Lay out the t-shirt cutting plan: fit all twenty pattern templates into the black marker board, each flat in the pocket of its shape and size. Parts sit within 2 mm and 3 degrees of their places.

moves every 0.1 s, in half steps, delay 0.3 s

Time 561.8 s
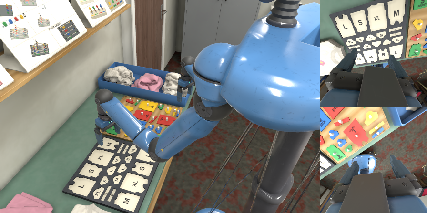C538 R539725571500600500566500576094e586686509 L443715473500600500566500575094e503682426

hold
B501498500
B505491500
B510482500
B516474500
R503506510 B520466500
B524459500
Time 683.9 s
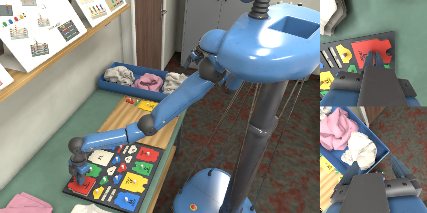C538 R556718656474591534580500560094e609714587 L409763444492599490421500562011e490690469

L500506500500500500517
hold
hold
hold
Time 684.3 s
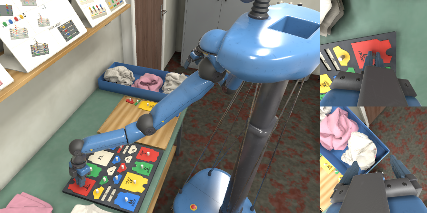C538 R556718657474591534580500560094e609714587 L409766444492599490421500562011e489689469

hold
hold
hold
hold
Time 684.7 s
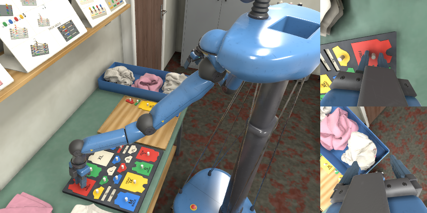C538 R556718656474591534580500560094e609714587 L409766444492599490421500562028e488688469

L500492500
L500486500
L500480500
L503474500
L506474511
L511478524500502500500
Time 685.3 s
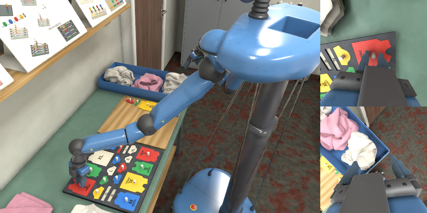C538 R556718656474591534580500560094e609714587 L409765444492599490421500562028e489689469

L522486549502506499500
L532490571502508499500
L544496593502508499500
L551498609502510499500
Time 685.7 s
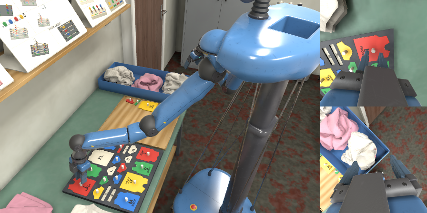C538 R556718656474591534580500560094e609714587 L410760447492599491422500562028e492693471

L555500617502510496500
L555500617502510496500
L555500617503510498500
L555502617503512498500
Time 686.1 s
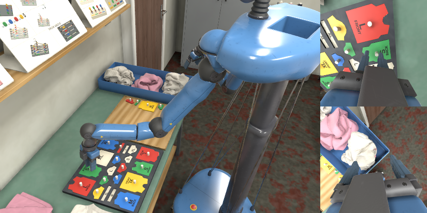C538 R556718656474591534580500560094e609714587 L419758467492599492426499568028e503703480

L555502617503512498500
L555500617503510498500
L555500617503510498500
L555500617502512496500
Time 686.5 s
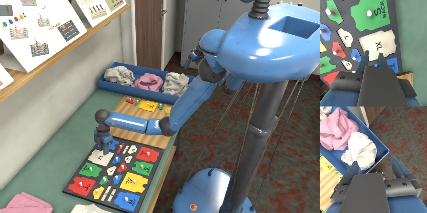C538 R556718657474591534580500560094e609714587 L431758493493600494432500574028e514709489

L555500617502512496500
L553500618503510498500
L553500615503510498500
L555500617503510498500
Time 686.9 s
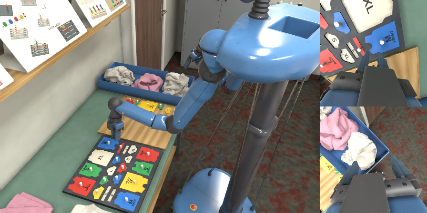C538 R556718657474591534580500560094e609714587 L443758519495600496439500579028e521711496

L555500617503510498500
L555500617502512496500
L553500615502512496500
L553500615502510499500
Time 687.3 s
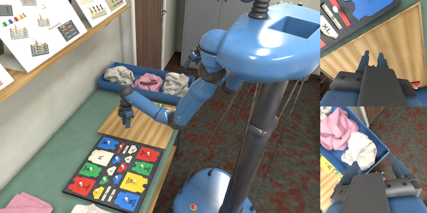C538 R556718656474591534580500560094e609714587 L455758545496600497445500584028e524711504

L553500618502510499500
L555500617503512498500
L551500609503512498500
L547502600503510498500
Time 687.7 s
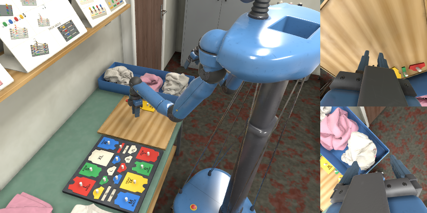C538 R556718657474591534580500560094e609714587 L467758571497600498453501588028e524708515

L537506580503506498500
L527506558502504499500
L517504535502504499500
L509504518
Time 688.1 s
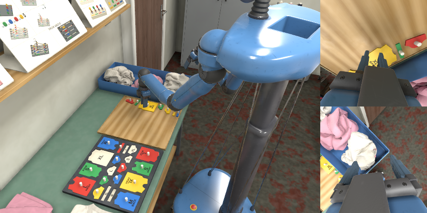C538 R556718657474591534580500560094e609714587 L479759596499600499460500592028e524700530

L502504506
hold
hold
hold
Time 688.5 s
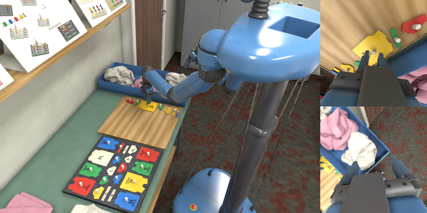C538 R556718657474591534580500560094e609714587 L483760605500600500463500593028e523696536

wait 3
L500510500
L498520501
L498524501
L499522498500500500472
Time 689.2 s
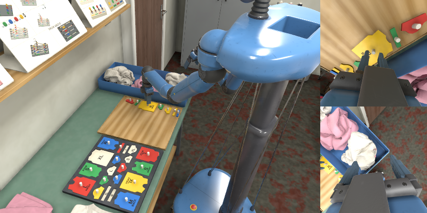C538 R556718657474591534580500560094e609714587 L483761605500600500463500593028e523696536

L499516498
L500510500
hold
hold
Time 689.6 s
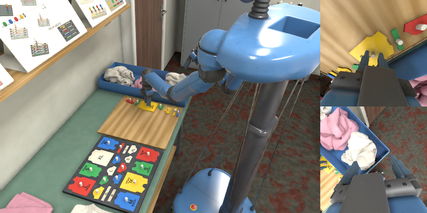C538 R556718657474591534580500560094e609714587 L483766605500600500463500593028e523695537

L500500500
hold
hold
hold
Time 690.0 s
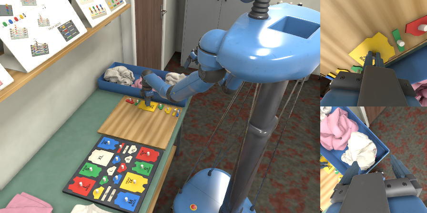C538 R556718657474591534580500560094e609714587 L483767605500600500463500593011e523695537

L500490500
L500478500
L500468500
L500462497
L494466489
L487474477
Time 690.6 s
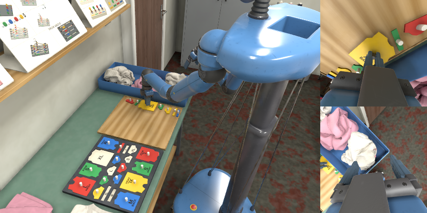C538 R556718657474591534580500560094e609714587 L483765605500600500463500593011e523695537

L477484454
L467490434
L454494411
L445498396
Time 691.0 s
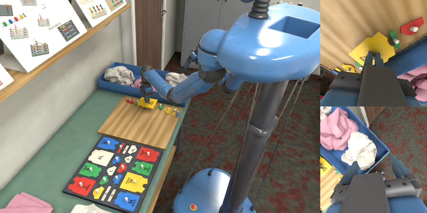C538 R556718657474591534580500560094e609714587 L481758603500600500463500593011e523697534

L443500390
L443500390
L443500390
L443500390
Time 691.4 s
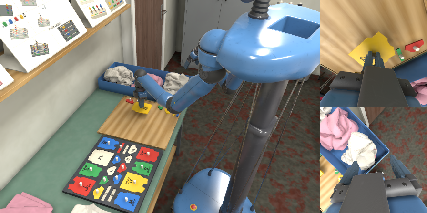C538 R556718657474591534580500560094e609714587 L472756584500600501463500593011e523704522

L443498390
L443498390
L443500390
L444500391
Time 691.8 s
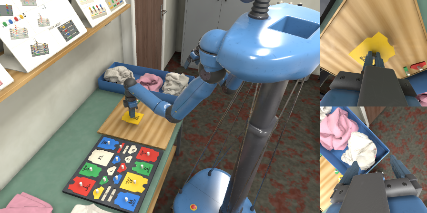C538 R556718657474591534580500560094e609714587 L459756559500600501463500593011e521708510

L444500391
L443500390
L443500390
L443500393
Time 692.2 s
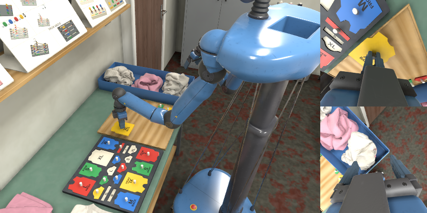C538 R556718656474591534580500560094e609714587 L446756534500600501463500593011e518709501

L445500396
L451504404
L460504425
L471504446
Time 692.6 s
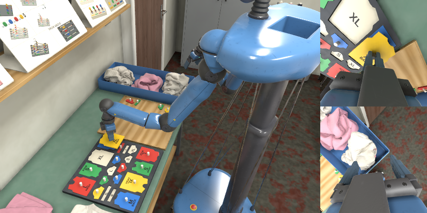C538 R556718657474591534580500560094e609714587 L434757510500600501463500593011e511707494

L483504468
L491504482
hold
hold
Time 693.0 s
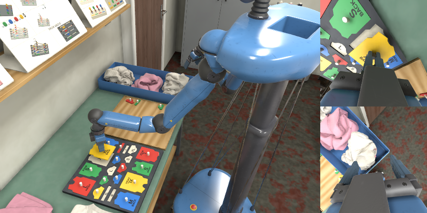C538 R556718656474591534580500560094e609714587 L425758492500600500463500593011e505704488

L500498500
hold
hold
hold
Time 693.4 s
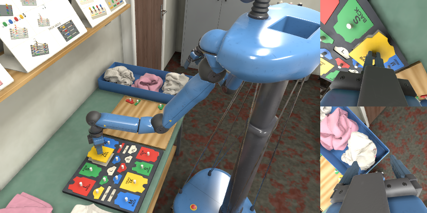C538 R556718657474591534580500560094e609714587 L424759490500600500463500593011e504703487

hold
L500510500
L499520498
L499522498
L500522500
L500518500
L500512500
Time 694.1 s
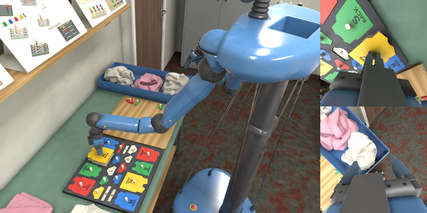C538 R556718657474591534580500560094e609714587 L424761490500600500463500593011e503703487

L500508500
L500506500500500500517
L500502500
hold
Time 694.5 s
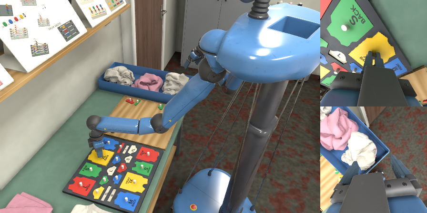C538 R556718657474591534580500560094e609714587 L423765490500600500463500593011e503703487

hold
hold
hold
hold
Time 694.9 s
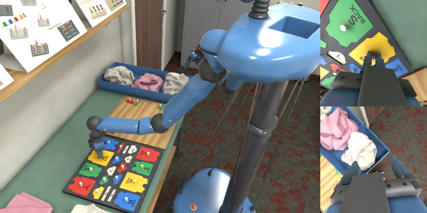C538 R556718657474591534580500560094e609714587 L423766490500600500463500593022e503703487

hold
L500494500
L500486500
L500478500
L503476500
L507476510
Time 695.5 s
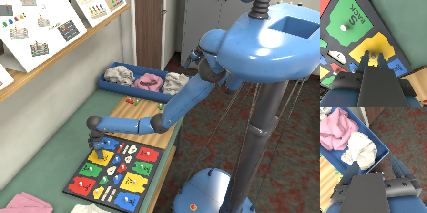C538 R556718657474591534580500560094e609714587 L423765490500600500463500593028e503703487

L516478521500502500500
L529484538500504500500
L542490558500506500500
L558494579500506500500
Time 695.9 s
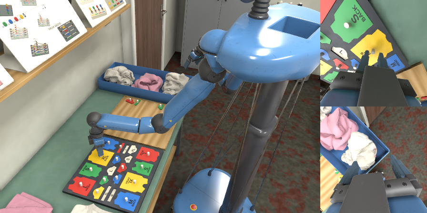C538 R556718656474591534580500560094e609714587 L424760491500600500463500593028e504703487

L568498592500508500500
L572500596502508499500
L571500599502508499500
L570500598499510498500
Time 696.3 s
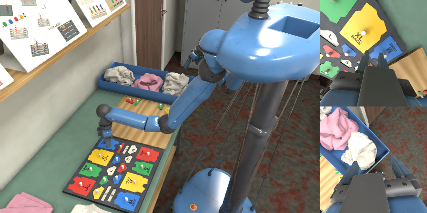C538 R556718656474591534580500560094e609714587 L435758506499600500467500594028e512708491

L570500598500510500500
L573500598502508499500
L572500596502508499500
L570500598502508499500
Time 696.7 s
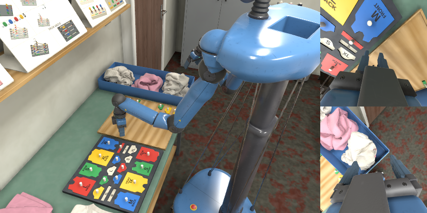C538 R556718657474591534580500560094e609714587 L451758528500600499474501597028e523712497

L570500598502508499500
L570500598500508500500
L570498598500510500500
L571498599502510499500
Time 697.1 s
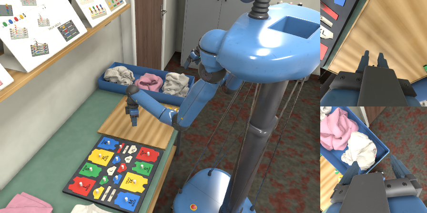C538 R556718657474591534580500560094e609714587 L467758550500600500480500598028e529713502

L571500599502508499500
L570500598502508499500
L569500596502508499500
L566502593502508499500
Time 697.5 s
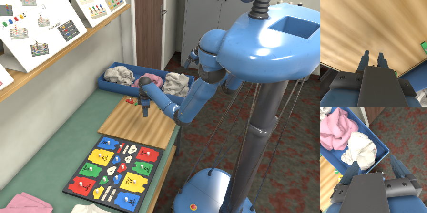C538 R556718657474591534580500560094e609714587 L483758572500600499487500599028e532712510

L560504585502508499500
L548506566500506500500
L535506549500504500500
L522506531
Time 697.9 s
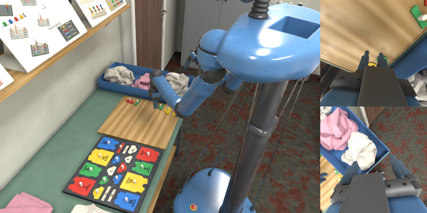C538 R556718657474591534580500560094e609714587 L498759593500600500493500600028e534708521

L511504514502502499500
L504502505
L501500502
hold
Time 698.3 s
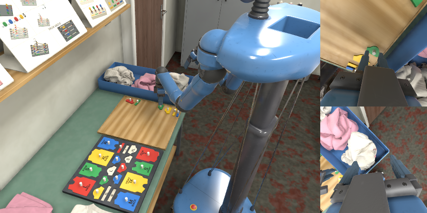C538 R556718657474591534580500560094e609714587 L505760603500600499496501600028e535704529

hold
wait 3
L500510500
L500520500
L500524500
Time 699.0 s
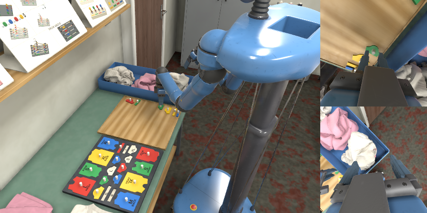C538 R556718657474591534580500560094e609714587 L505761603500600500497500600028e535704529

L500522500501500502472
L500516500
L500512500
hold
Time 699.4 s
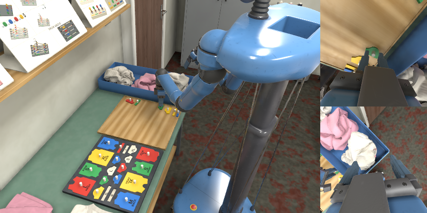C538 R556718657474591534580500560094e609714587 L505764603500600500496500600028e535704529

hold
hold
hold
hold
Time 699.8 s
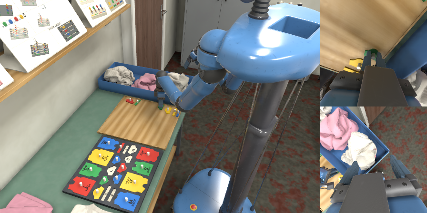C538 R556718657474591534580500560094e609714587 L505767603500600500496500600012e535704529

hold
L500490500
L500478500
L502468499
L500462497
L497466490
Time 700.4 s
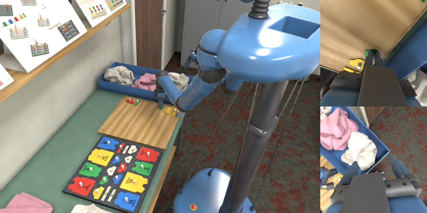C538 R556718657474591534580500560094e609714587 L505766603500600500496500600011e535704529

L490476477
L483486455
L473492432
L466496410
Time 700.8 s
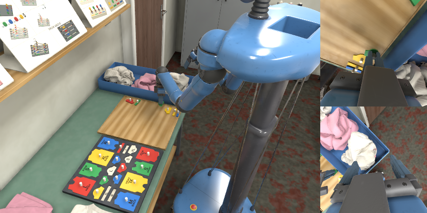C538 R556718657474591534580500560094e609714587 L505759602500600500496500600011e535705528

L460498395
L457498389
L457500389
L457500389
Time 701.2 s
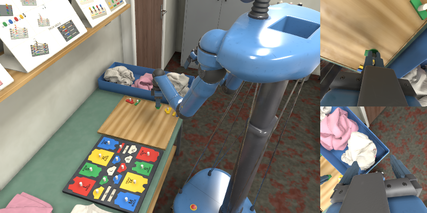C538 R556718657474591533580500560094e609714587 L499757588500600501497499600011e536710518

L457500389
L457502389
L456502387
L456500387
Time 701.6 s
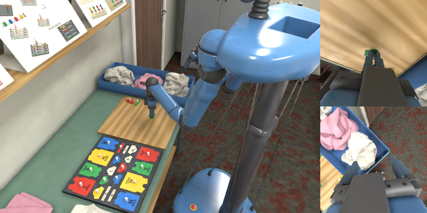C538 R556718656474591534580500560094e609714587 L490756563500600501497499600011e539715502

L457500389
L456500387
L456500387497500500500
L455502389
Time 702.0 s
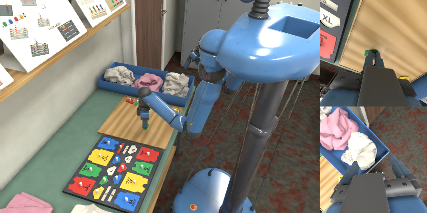C538 R556718657474591534580500560094e609714587 L480756538500600501497499600011e543717492

L456504390
L458504393
L461504404
L469506423
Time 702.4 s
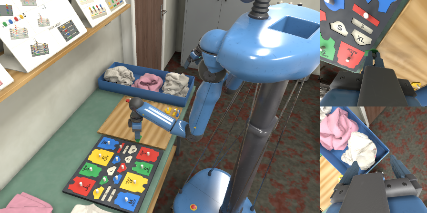C538 R556718657474591534580500560094e609714587 L471757513500600501496499600011e544717488

L476506443
L485506464
L490504480
hold
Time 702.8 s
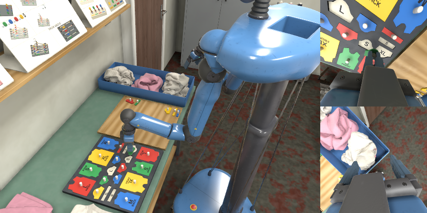C538 R556718656474591534580500560094e609714587 L463758492500600500496500600011e541717486

hold
L500500500
hold
hold
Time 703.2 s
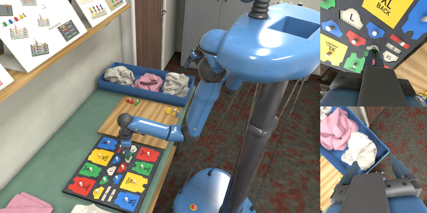C538 R556718657474591534580500560094e609714587 L461759487500600500497500600011e539717485

L500500500
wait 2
L500510500
L501520502
L501524502
L500524500
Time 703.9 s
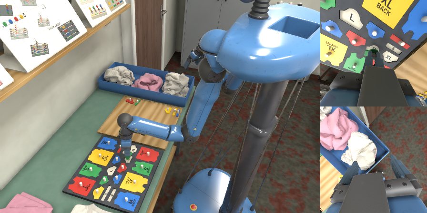C538 R556718657474591534580500560094e609714587 L461759487500600500496500600011e539717485

L500518500
L500514500
L500510500
L500506500500500500517
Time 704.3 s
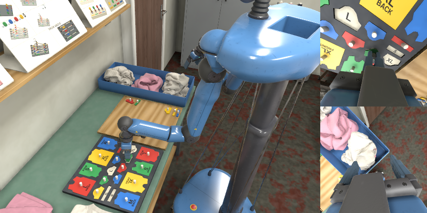C538 R556718657474591534580500560094e609714587 L461764487500600500496500600011e540717485

hold
hold
hold
hold
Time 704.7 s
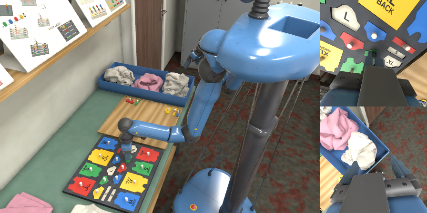C538 R556718657474591534580500560094e609714587 L461766487500600500496500600011e540717485

hold
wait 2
L500494500
L500486500
L500478500
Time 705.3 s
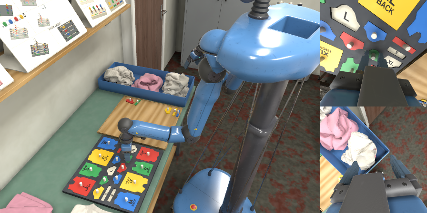C538 R556718657474591534580500560094e609714587 L461766487500600500496500600028e540717485

L501474502
L506474508
L513478520500502500500
L528484539500506500500
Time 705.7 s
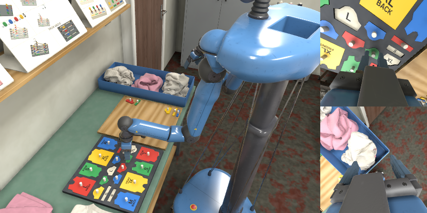C538 R556718657474591534580500560094e609714587 L461763487500600500496500600028e540717485

L541490559500510500500
L553494578500512500500
L561496592500514500500
L566498598502514499500
